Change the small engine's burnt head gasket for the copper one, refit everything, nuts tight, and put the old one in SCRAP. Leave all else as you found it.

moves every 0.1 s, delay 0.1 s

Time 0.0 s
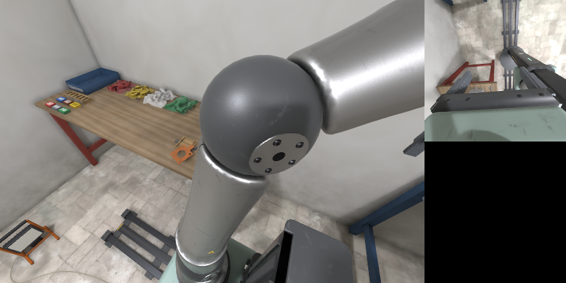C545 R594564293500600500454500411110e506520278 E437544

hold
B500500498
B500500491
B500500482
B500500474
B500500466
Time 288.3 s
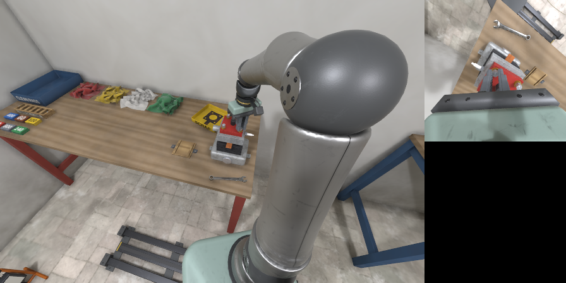C549 R525616370500600500407500462012e527521287 E490548

R500500500500516500500
R500500500500531500500
R500500500500543500500
R500500500500552500500
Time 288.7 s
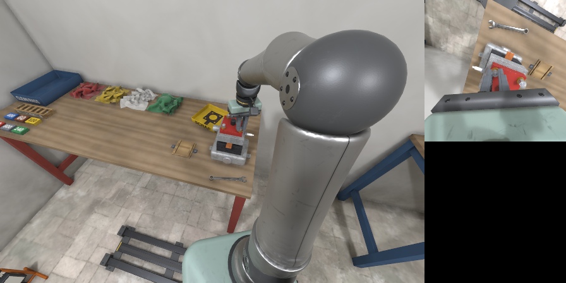C549 R525616370500600500400500495012e527521287 E490548

R500500500500556500500
R500500500500556500500
R500500500500556500500
R500501500500556500500
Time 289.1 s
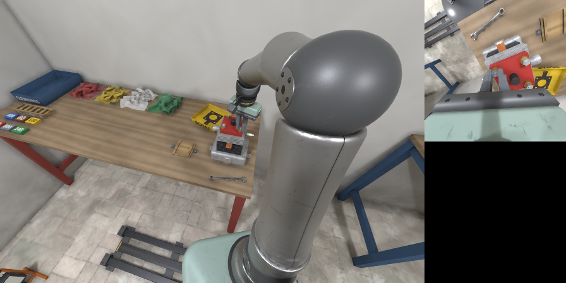C549 R525616370500600500423500564012e526521287 E490548

R500501500500556500500
R500501500500556500500
R500501500500556500500
R500501500500556500500
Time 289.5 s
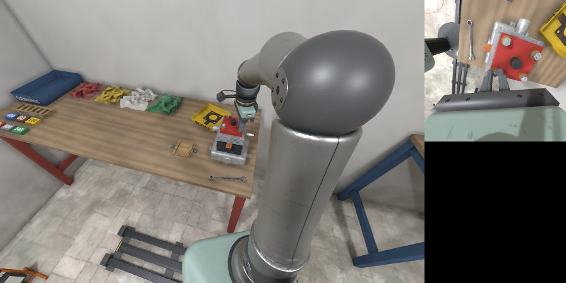C549 R525616370500600500498500600012e524521287 E490548

R500501500500556500500
R500501500500555500500
R500501500500548500500
R500501500500538500512
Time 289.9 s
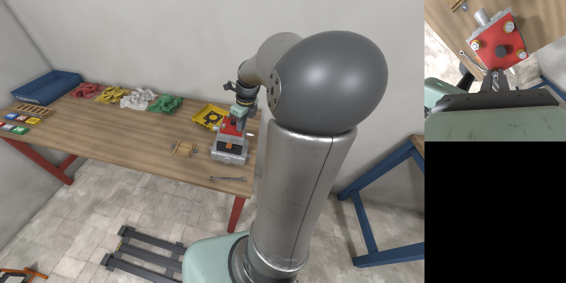C549 R525616370500600500580500560013e523521287 E490548

R500500500500522500500
R500500500500508500500
hold
hold
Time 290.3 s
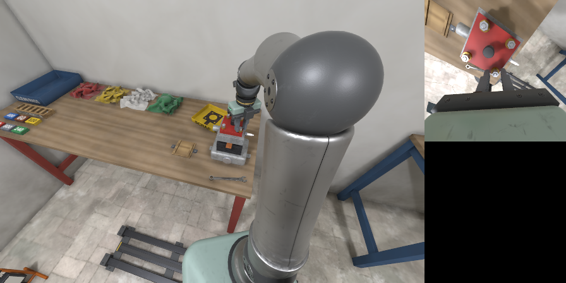C549 R525616370500600500594500535024e523521287 E490548

hold
R500493500
R500485500500498500500
R500477500500491500500
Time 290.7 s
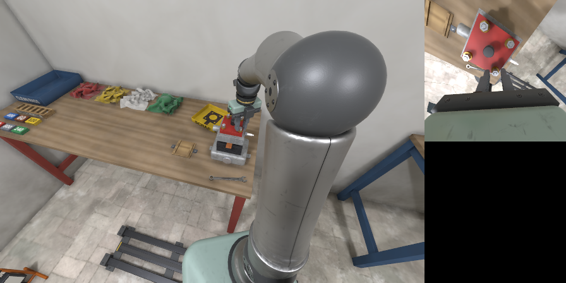C549 R525613370500600500593500537024e523520286 E490548

R499473499500481500506
R496481494500467500500
R493493489500455500500
R491503487500450500500
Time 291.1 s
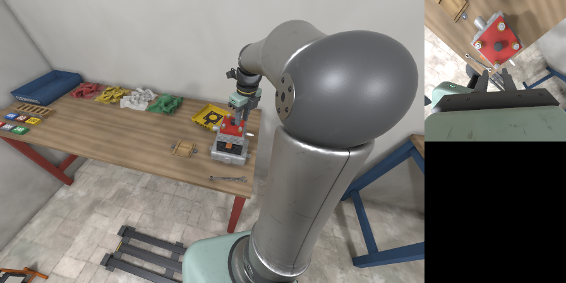C549 R523605368500600500572500569030e524519282 E490548

R490509485500450500500
R490512484500450500500
R489511484500450500500
R489511484500450500500
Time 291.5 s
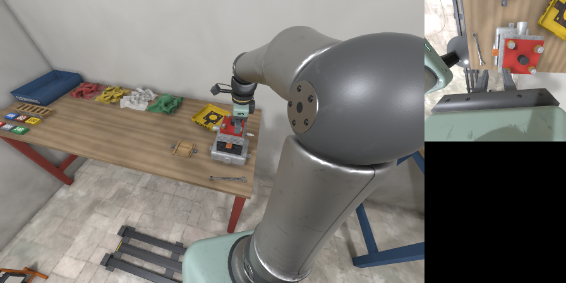C549 R519609361500600500503500600030e526518277 E490548

R489511484500450500500
R490512484499450500500
R490512484499450500500
R490512485500450500500
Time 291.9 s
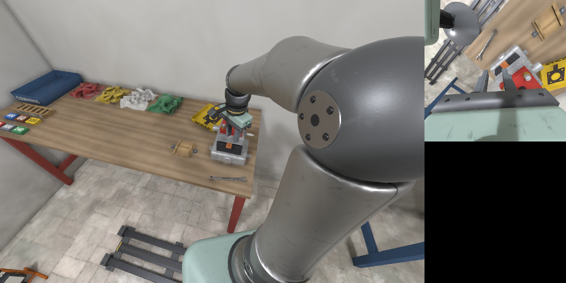C549 R514614354500600500433500574030e526518273 E490548

R491512486500450500500
R492513488500450500500
R493513489500450500500
R493514490500451500500
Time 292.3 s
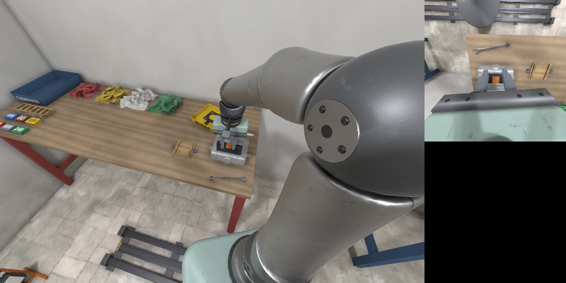C549 R510620348500600500400500496030e527518270 E490548

R493517490500451500500
R493529489500451500500
R493542489500450500500
R495549493500450500500
